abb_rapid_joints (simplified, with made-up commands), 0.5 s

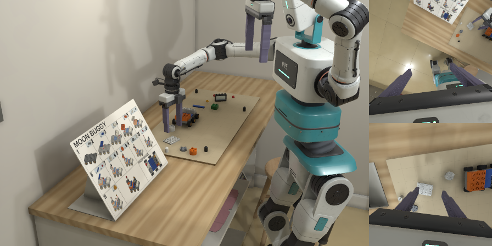R joints 80 46 -88 82 -96 84 -95, 525 -290 71, -1 0 -100, -76 -65 1, 76. L joints 162 29 -118 85 148 -110 50, 330 174 530, 0 0 -100, 0 -100 0, 128. Torso joints 383. Base. Camera 818 1492 923, -17 -89 -42, -98 19 0
T_ROB_R: MoveAbsJ [79.7,45.9,-88.5,81.9,-95.9,83.8,-94.6], v10, fine, tool0;
T_ROB_R: g_MoveTo 76.3;
T_ROB_L: MoveAbsJ [162.2,29.4,-118.1,84.8,148.4,-110.1,50.0], v10, fine, tool0;
T_ROB_L: g_MoveTo 128.0;
Set_torso [383.2];
Set_base [0.0,0.0,0.0];

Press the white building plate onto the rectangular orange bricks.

T_ROB_R: MoveAbsJ [78.4,41.9,-89.0,78.4,-97.0,81.6,-91.6], v60, fine, tool0;
T_ROB_L: MoveAbsJ [162.1,29.5,-118.1,84.7,148.5,-110.1,50.0], v10, fine, tool0;
